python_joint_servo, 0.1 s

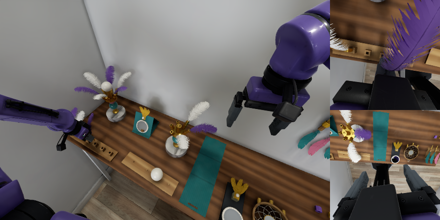R joints 150 39 60 110 100 108 -157, 401 -137 447, 0 0 -100, 0 -100 0, 94. L joints 149 48 -22 107 -32 -20 -24, 427 488 102, 25 -6 -97, -25 -97 0, 5. Torso joints 824. Base. Camera 128 21 740, 66 17 -73, 24 -97 0
right.servo_j([2.617, 0.685, 1.044, 1.914, 1.750, 1.887, -2.740])
right.gripper.move(0.094)
left.servo_j([2.593, 0.846, -0.389, 1.873, -0.561, -0.341, -0.412])
left.gripper.move(0.005)
torso.move(0.824)
base.move(0.000, 0.000, 0.000)

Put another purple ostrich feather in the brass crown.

right.servo_j([2.617, 0.687, 1.043, 1.914, 1.749, 1.887, -2.742])
left.servo_j([2.656, 0.632, -0.344, 1.976, -0.440, -0.411, -0.245])
